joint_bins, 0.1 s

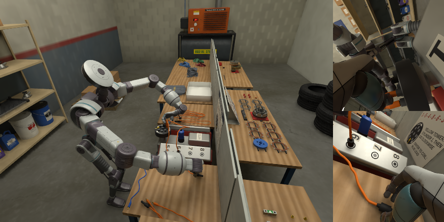R joints 107 36 -102 55 134 -54 -72, 889 -232 43, -1 5 -100, 30 95 4, 35, tips 21 30 153, 34 85 155, 9 86 154. L joints 114 55 -120 86 -4 95 -18, 582 204 164, -4 -98 -17, 98 -1 -18, 4, tips 18 -47 152, 37 -69 155, 8 -73 157. Torso joints 458. Base. Camera 875 -1159 1148, -18 84 -52, 98 18 -4

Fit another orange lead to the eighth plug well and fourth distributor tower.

127 127 128 127 129 128 126 74 128 128 128 128 128 128 128 128 128 128 128 128 128 128 128 128 0 128 128 128 128 128 128 128 128 128 128 128 128 128
